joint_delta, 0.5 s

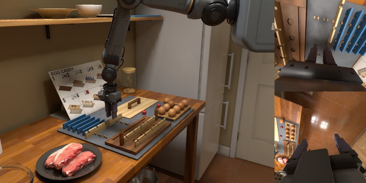R joints 153 4 -134 116 -30 43 -159, 391 -29 443, 0 0 -100, 0 -100 0, 94. L joints 26 107 -99 94 -18 11 54, 82 684 89, 0 -1 -100, 49 87 0, 24. Torso joints 772. Base. Camera -1011 487 559, 95 6 -30, 6 -100 -1

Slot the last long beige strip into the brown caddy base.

L497442504390497551493500 B500500500
